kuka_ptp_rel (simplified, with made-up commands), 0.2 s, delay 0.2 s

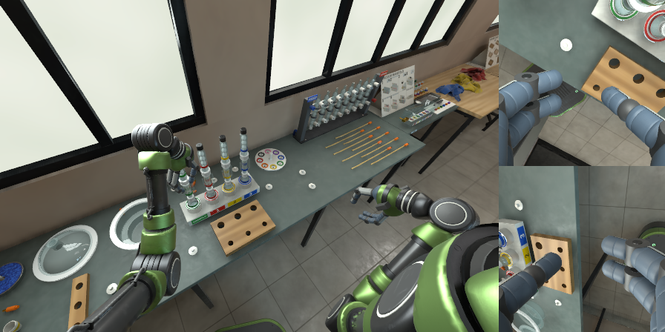R joints 59 4 134 67 -105 137, 388 -432 1108, 36 17 -92, -84 -37 -40, 34, tips 0 -26 145, 12 25 147, -12 25 146. L joints -8 30 108 20 -111 155, 582 124 1122, -10 10 -99, 70 -70 -14, 33, tips 0 26 145, 12 -25 147, -12 -25 146. Torso joints 687. Base. Camera 112 -16 1691, 66 -12 -74, -18 -98 0

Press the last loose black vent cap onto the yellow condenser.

L: PTP_REL {A1 0.23, A2 -0.49, A3 0.32, A4 0.09, A5 -0.05, A6 -0.33}
L: GRIP(33.5)
